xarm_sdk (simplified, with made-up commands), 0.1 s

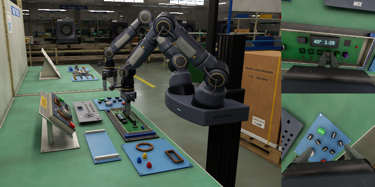R 446 -404 919, 0 0 -100, -70 -71 -1, 110. L 432 -37 860, 0 0 -100, 1 -100 0, 12. Base. Camera 795 1245 1302, -31 -92 -24, -95 32 1
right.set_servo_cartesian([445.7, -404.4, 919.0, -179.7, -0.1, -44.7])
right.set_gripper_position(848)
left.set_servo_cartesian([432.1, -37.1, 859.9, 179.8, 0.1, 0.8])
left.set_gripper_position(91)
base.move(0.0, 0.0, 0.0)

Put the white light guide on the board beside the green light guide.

left.set_servo_cartesian([432.5, -37.5, 855.0, 179.8, 0.0, 0.8])
left.set_gripper_position(62)
base.move(-0.2, -0.2, 0.0)
